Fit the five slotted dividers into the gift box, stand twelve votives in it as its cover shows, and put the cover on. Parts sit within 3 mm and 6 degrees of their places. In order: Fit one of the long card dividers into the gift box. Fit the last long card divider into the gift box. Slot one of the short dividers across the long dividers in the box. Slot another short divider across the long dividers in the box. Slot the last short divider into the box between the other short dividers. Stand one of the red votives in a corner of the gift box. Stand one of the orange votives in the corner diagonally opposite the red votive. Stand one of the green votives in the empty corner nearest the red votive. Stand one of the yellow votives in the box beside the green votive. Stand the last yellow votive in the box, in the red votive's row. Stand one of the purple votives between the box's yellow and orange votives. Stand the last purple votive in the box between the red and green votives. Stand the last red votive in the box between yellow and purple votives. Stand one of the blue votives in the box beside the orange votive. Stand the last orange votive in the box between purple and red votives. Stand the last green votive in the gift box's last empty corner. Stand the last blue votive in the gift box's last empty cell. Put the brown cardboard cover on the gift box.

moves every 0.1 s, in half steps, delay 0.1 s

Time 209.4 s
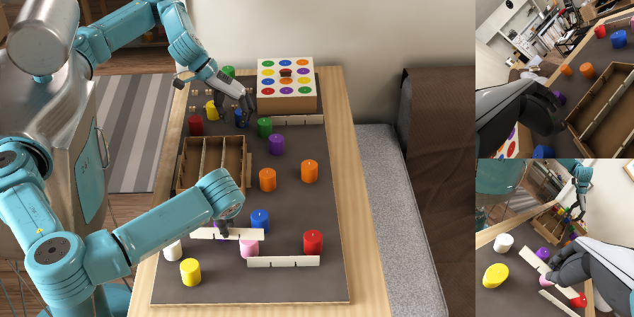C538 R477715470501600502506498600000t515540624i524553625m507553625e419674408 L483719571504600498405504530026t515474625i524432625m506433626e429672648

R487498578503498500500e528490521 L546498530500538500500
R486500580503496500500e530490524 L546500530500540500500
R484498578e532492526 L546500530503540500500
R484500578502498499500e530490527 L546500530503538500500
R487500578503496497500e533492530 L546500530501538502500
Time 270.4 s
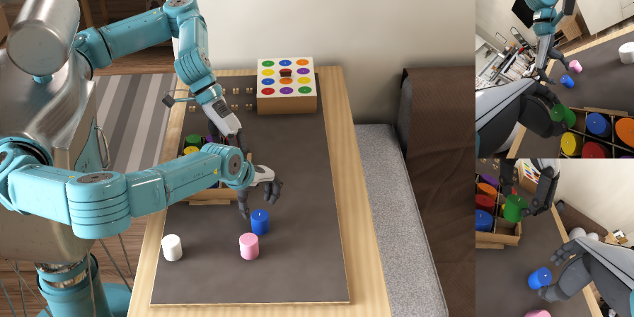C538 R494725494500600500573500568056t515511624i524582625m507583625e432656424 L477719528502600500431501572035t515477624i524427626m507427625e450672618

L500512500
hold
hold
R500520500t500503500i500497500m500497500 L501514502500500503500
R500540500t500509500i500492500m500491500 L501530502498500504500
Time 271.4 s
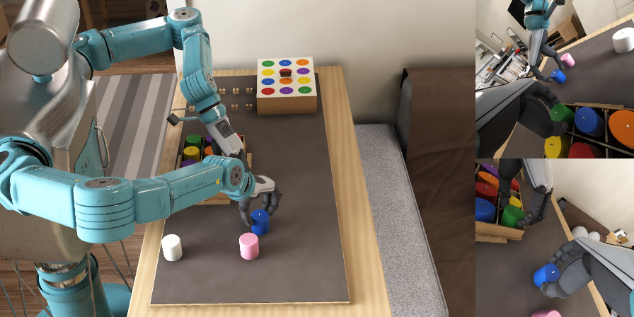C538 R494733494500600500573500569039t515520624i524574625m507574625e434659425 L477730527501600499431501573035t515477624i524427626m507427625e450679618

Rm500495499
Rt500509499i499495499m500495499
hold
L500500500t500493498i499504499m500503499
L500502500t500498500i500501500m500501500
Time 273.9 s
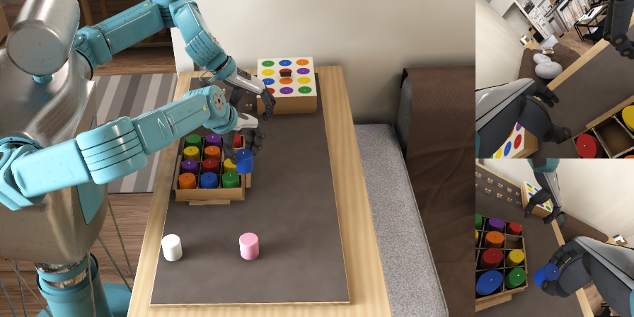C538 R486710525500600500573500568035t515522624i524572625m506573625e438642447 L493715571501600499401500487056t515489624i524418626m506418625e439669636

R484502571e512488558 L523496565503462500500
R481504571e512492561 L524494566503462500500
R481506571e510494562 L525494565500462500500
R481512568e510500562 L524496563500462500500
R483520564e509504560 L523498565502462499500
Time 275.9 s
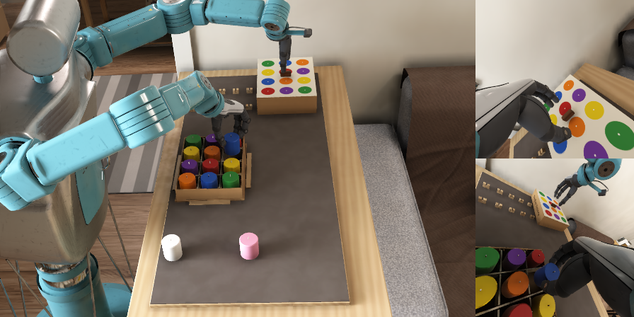C538 R478722554501600500573500568035t515522624i524572625m506572625e445647470 L517718637500600499494499400056t515489624i524418626m506418625e445672629

hold
hold
R500514500497500500500 L500500500
R500530503
R500538503e512528505
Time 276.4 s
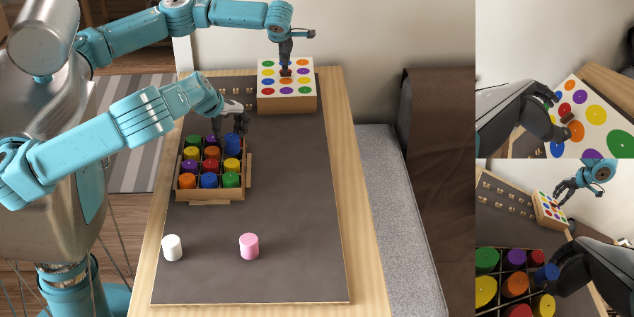C538 R478724554501600499573500568035t515522624i524572625m506572625e446648471 L517719637500600500496500400056t515489624i524418626m506418625e445673629

R500536500e516538497 Le502494499
R502528499e513532494
R500520500
hold
R500504500
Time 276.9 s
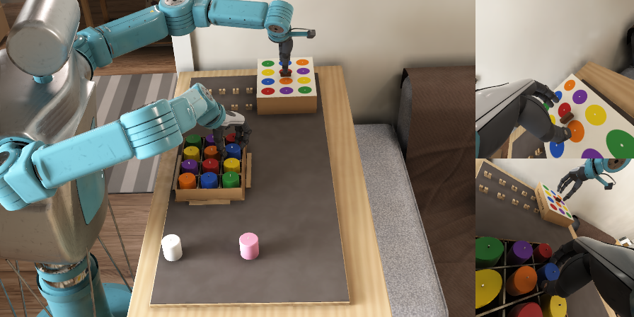C538 R478731554501600499573500568035t515522624i524572625m506572625e449655471 L517719637500600500496500400056t515489624i524418626m506418625e445672629

hold
hold
hold
hold
R500502500t499503500i500499500m500498500 L500520500t500495500i500505500m500505500
Rt500499500i500499500m500499500 L502536499
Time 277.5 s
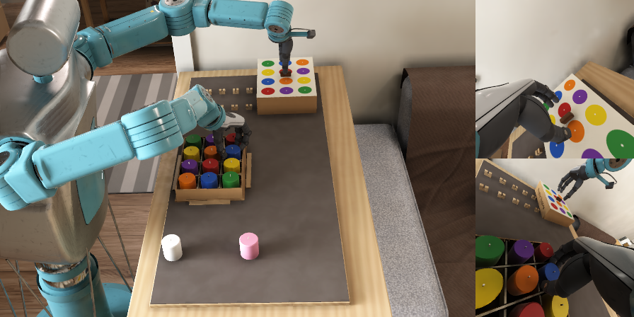C538 R478731554501600499573500568036t515522624i524572625m506573625e449655471 L517720637500600500496500400054t515488624i524419626m506419625e445673629

Ri500501500m500501500 L501536502t500495500i500505500m500505500
R500496500t500499500i500502500m500502500 L501522502t500496500i500505500m500505500
R499476498t500498500i500503500m500503500 L500512500t500496500i500505500m500505500
R499452493t500497500i500503500m500503500 Lt500496500i500506500m500505500
R500438466t500492500i500508500m500507500 Lt500496500i500506500m500505500
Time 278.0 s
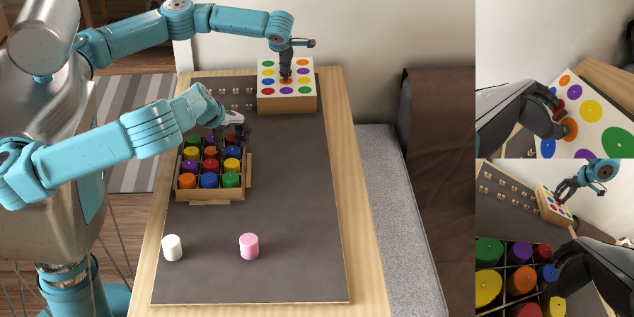C538 R478727553501600499573500568041t515519624i524575625m506576625e448652469 L517726637500600500496500400039t515481624i524427626m506427625e445676629

R497438434 Lt500496500i500506500m500505500
R497450412m500505500e472466414 Lt500496500i500506500m500505500
R496464402e467474408 Lt500496500i500506500m500505500
R497474396t500499500e465488404 Lt500496500i500506500m500505500
R497480393e459496401 Lt500495500i500506500m500505500
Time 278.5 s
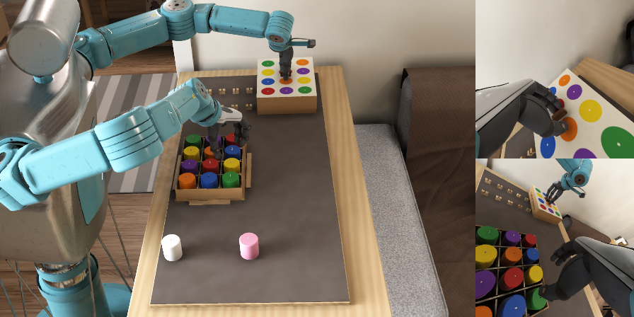C538 R478715531501600499573500569055t515512624i524582625m506582625e440645447 L517726637500600499496499400025t515476624i524437626m506435625e445676629

R497482393e455502405 Lt500495500i500506500m500505500
R498484395e450508409 Lt500495500i500506500m500505500
R497486393e445514413 Lt500495500i500506500m500505500
R497488393 Lt500495500i500503500m500505500
R497496396 Lt500495500i500501499m500505500
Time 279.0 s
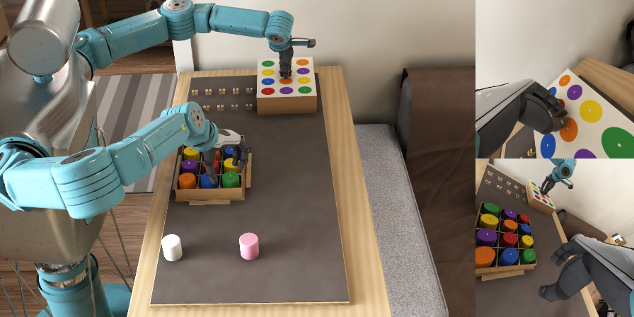C538 R477710502501600499573500569055t515512624i524582625m506582625e427648422 L517726637500600500497500400010t516468625i524444626m506443625e445675629

R496508402 Lt500495500m500505500
R498522429 Lt500499499i499503499m500500499
R499530459 Lt500495498i499505499m500501498
R502522483 Lt500491497i499507498m500504497
Re498494501 Lt501489497i499506498m500505498
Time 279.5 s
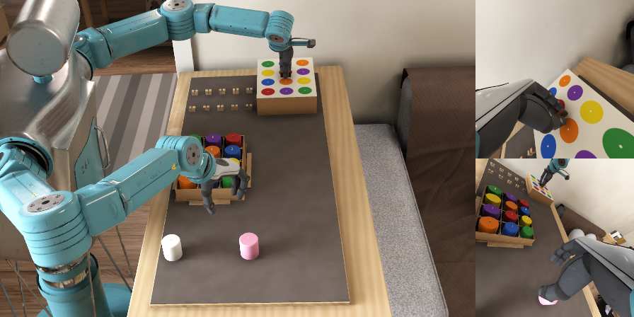C538 R476715486501600499573500569055t515512624i524582625m506582625e418656411 L517726637500600499496499400006t515467624i524446625m506445624e445675629

R500500500 Lt501489497
hold
hold
hold
L500480500
L500456500
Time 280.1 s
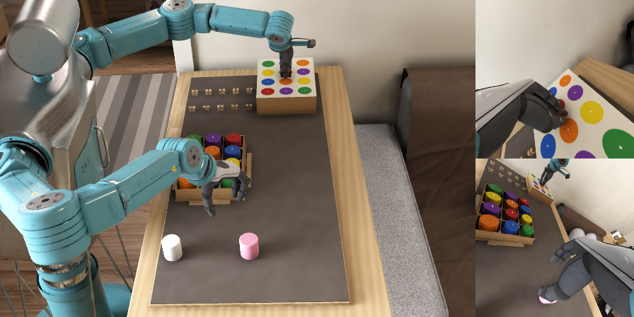C538 R477715486501600499573500568055t515512624i524582625m506582625e418655411 L517725637500600500496500400006t515466624i524446625m506445625e445675629

L499428498
L497414497500506500500
L493426488500520500500
L486452477501532502500e477474529
L482472468500538500500e470480538
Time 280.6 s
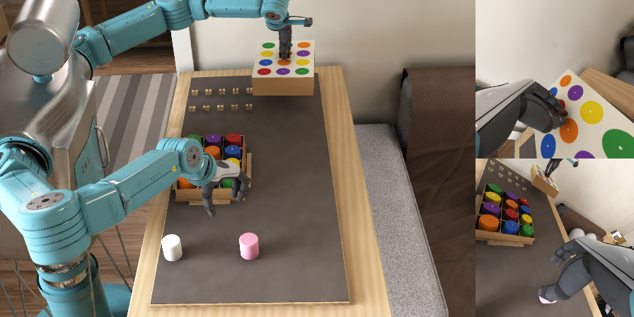C538 R476715486501600499573500568055t515512624i524582625m506582625e418655411 L516707635500600500484500401006t515466624i524446625m506445625e442667632

L479482463500538500500
L475486461500538500500
L477488460500540500500
L477492460498540501500
L477494460498540501500
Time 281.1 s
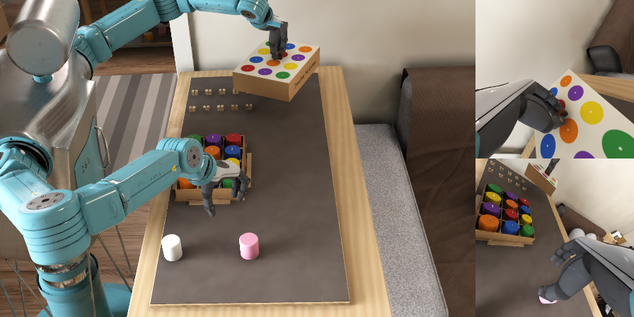C538 R477715486501600499573500568055t515512624i524582625m506582625e418655411 L510704624500600500450500414006t515466624i524446625m506445625e435666641

L477492460498538501500
L477492460500538500500
L477494460500540500500e478498521
L475496461498540501500e480498519
L475496458498538501500e482496515
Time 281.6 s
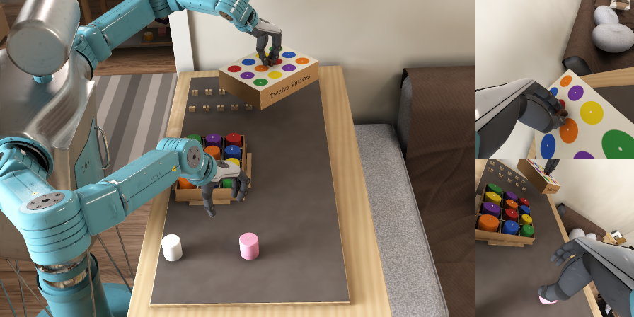C538 R476715486501600499573500568055t515512624i524582625m506582625e418655411 L504703614500600500422500437006t515466624i524446625m506445625e430666646

L477496460498538501500
L475494458498540501500
L475498461500540500500
L477498460500538500500
L477498460498538501500
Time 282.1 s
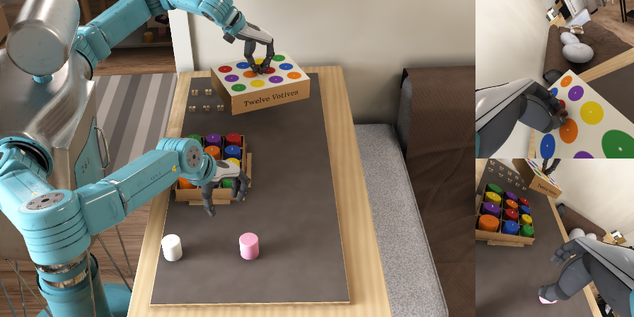C538 R477715486501600499573500568055t515512624i524582625m506582625e418655411 L497702603500600501405500469006t515466624i524446625m506445625e426666649

L475496458498540501500
L477496460498540501500
L477496460500538500500
L477498460500538500500
L475498458498540501500t502489496
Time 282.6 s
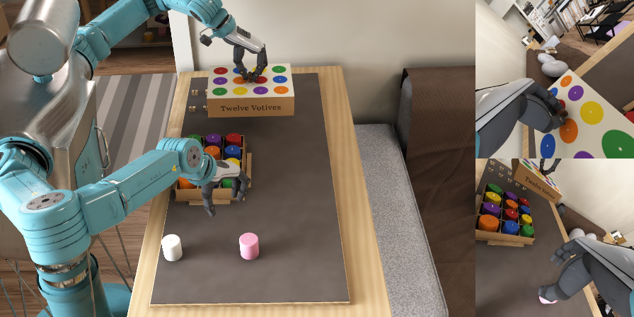C538 R477715486501600499573500568055t515512624i524582625m506582625e418655411 L491701592500600501400500504006t515466624i524446625m506445625e424667651

L477496460498540501500e495498504
L477498460500538500500e497496503
L477498460500538500500e502498499
L475498458498540501500e503500497
L475498458498540501500
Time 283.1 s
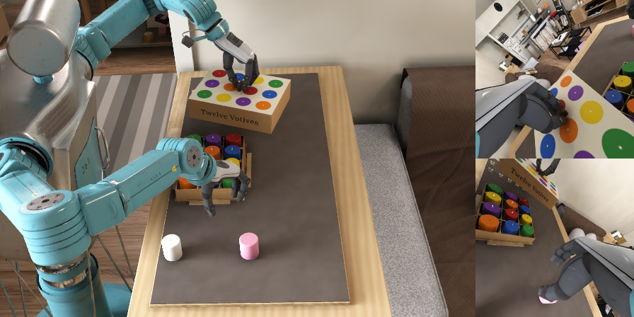C538 R477715486501600499573500568055t515512624i524582625m506582625e418655411 L485701581499600500408499540005t516466624i524446626m506445625e424667651

L475498458500538500500
L477498460500538500500
L477498460498540501500
L477500460498540501500
L475500458500538500500
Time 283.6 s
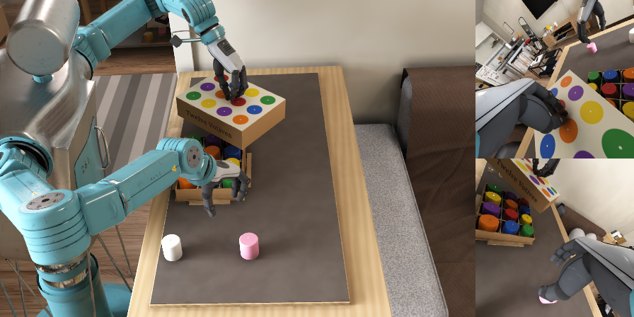C538 R476715486501600499573500568055t515512624i524582625m506582625e418655411 L478701570499600500428499570005t516466624i524446626m506445625e427668649

L475500458500538500500
L475502458500540500500
L477502460498540501500
L477502460498540501500e522500479
L477504460500538500500
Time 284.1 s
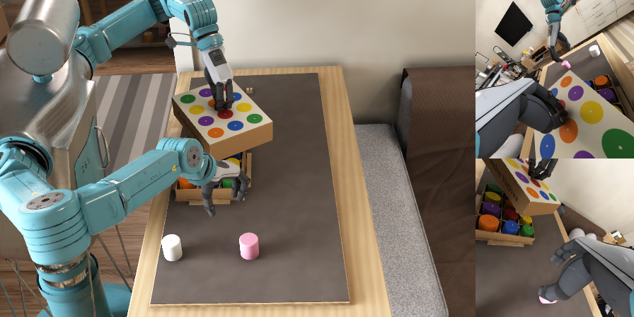C538 R477715486501600499573500568055t515512624i524582625m506582625e418655411 L472701559499600500458499591005t516466624i524446626m506445625e433669644

L477504460500538500500
L475508461500538500500
L476514462500538500500
L479520465498538501500
L487520475498530501500
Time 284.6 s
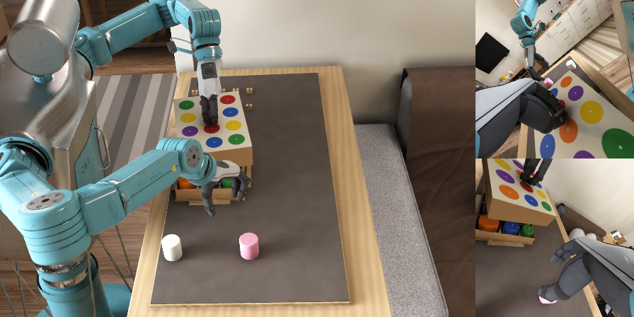C538 R476715486501600499573500568055t515512624i524582625m506582625e418655411 L466704548500600500492500600005t516466624i524445626m506445625e440672637

L493518488500522500500
L496510495500512500500
hold
hold
hold
